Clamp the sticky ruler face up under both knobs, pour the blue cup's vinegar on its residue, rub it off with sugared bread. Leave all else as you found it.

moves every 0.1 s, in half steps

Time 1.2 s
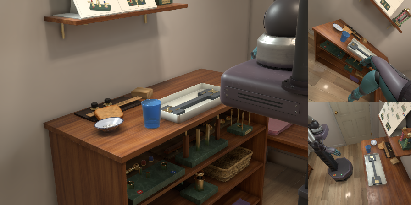C520 R596591590500600500430500571096t515488623i521606624m504606625r487607622l472604602e606463529

R501498498
B502498500
B506492500
B513483501
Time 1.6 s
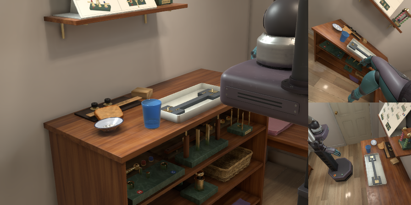C520 R596590592500600500430500571096t515488623i521606624m504606625r487607622l472604602e607463531

R500502504 B519474502
B525467502
B530461502
B534456502
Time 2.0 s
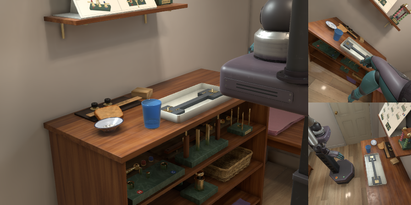C520 R598590611500600500429500571096t515488623i521606624m504606625r487607622l472604602e609464548

B537452503
B540449503
B541447503
B541446503
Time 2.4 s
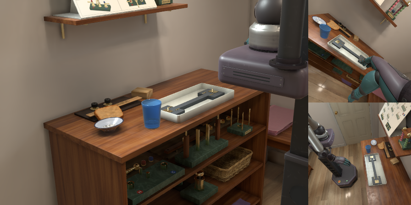C520 R600591640500600500428500570096t515488623i521606624m504606625r487607622l472604602e612464575

B540448503
B538450503
B535454503
B531459503
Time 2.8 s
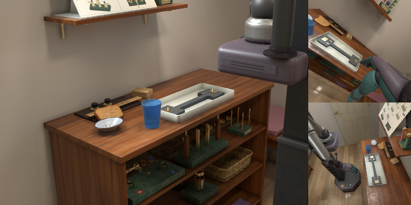C520 R603591666500600499428500569096t515488623i521606624m504606625r487607622l472604602e615464603

B527465502
B522472501
B516479501
B509487501
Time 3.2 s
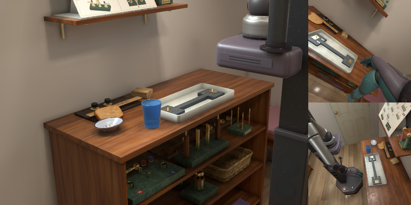C520 R604591681500600500427500569096t515488623i521606624m504606625r487607622l472604602e616463619

hold
hold
hold
hold
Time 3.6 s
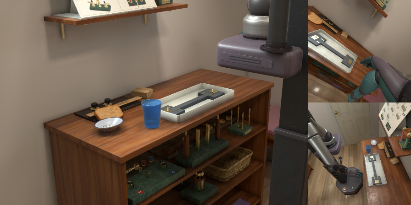C520 R604590680500600500428500569096t515488623i521606624m504606625r487607622l472604602e616463620

hold
R500500500
hold
hold
R499500497
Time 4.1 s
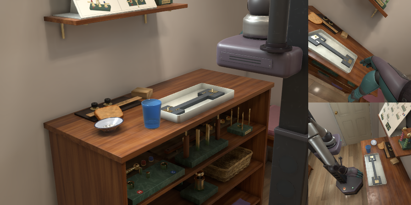C520 R604591681500600500427500569096t515488623i521606624m504606625r487607622l472604602e616464621

R499506497e500508500
R501518498e500518500
R501532498e500534500
R500544500e502546501
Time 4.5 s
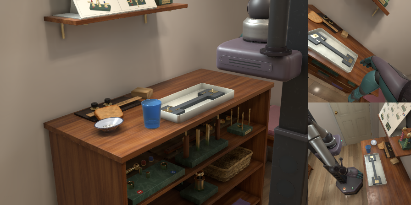C520 R604595681500600500427500569096t515488623i521606624m504606625r487607622l472604602e616466621

R498556499e504554505
R498560499e506558506
R499558497e504556505
R499552497e502552501
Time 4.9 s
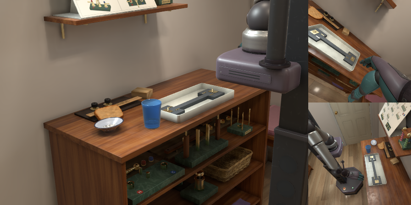C520 R604605681500600500428500569096t515488623i521606624m504606625r487607622l472604602e617476622

R499550497e500550500
R499550497e500550500
R499546497e498550499
R501546498e498548499
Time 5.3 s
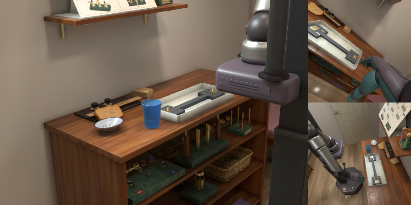C520 R604614681500600500428500569096t515488623i521606624m504606625r487607622l472604602e617485622

R500546500e498548499
R500548500e500550500
R498550499e500550500
R499548497e500550500
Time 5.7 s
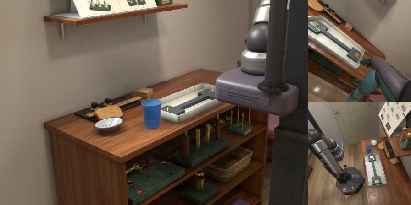C520 R604623681500600500427500569096t515488623i521606624m504606625r487607622l472604602e617494622

R499548497e500550500
R499548497e500550500
R501544498e497548496
R501534498e492540494
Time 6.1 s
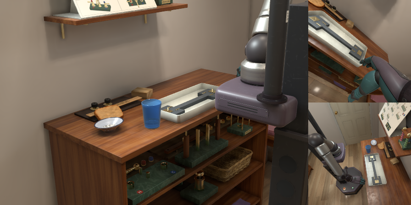C520 R604632681500600500427500569096t515488623i521606624m504606625r487607622l472604602e617503622

R501520498e492526494
hold
hold
R498500499
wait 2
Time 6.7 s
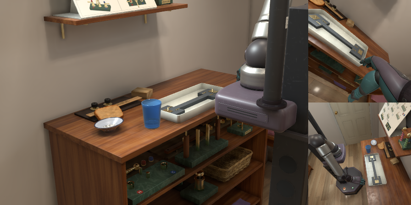C520 R604633681500600500427500569096t515488623i521606624m504606625r487607622l472604602e616506621

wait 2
R501498498
Re497504494
Re491506491
Re487510486
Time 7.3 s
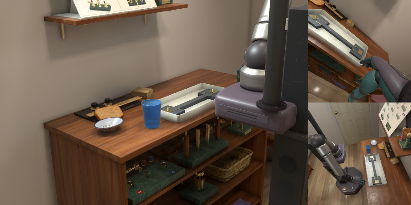C520 R604633681500600500428500569096t515488623i521606624m504606625r487607622l472604602e616506620

Re483512484
Re483514482
Re481516481
Re478518477
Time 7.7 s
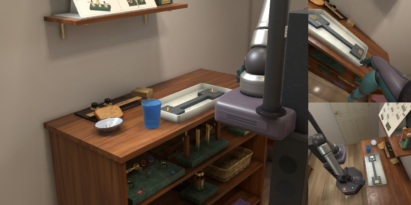C520 R604633681500600500428500569096t515488623i521606624m504606625r487607622l472604602e613509617

Re477522474
Re477524472
Re475528471
Re474530468
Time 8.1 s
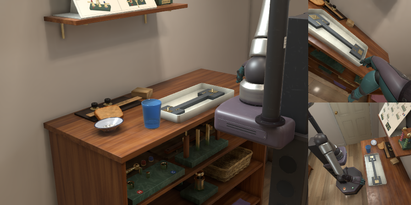C520 R604633681500600500428500569096t515488623i521606624m504606625r487607622l472604602e609513612

R498498499e474532468
Re476534469
Re478534470
Re479536471
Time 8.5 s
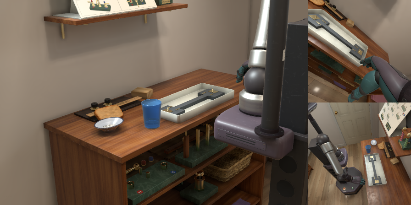C520 R604633681500600500428500569096t515488623i521606624m504606625r487607622l472604602e604519607

Re481538472
Re482538470
Re483540473
Re483540473
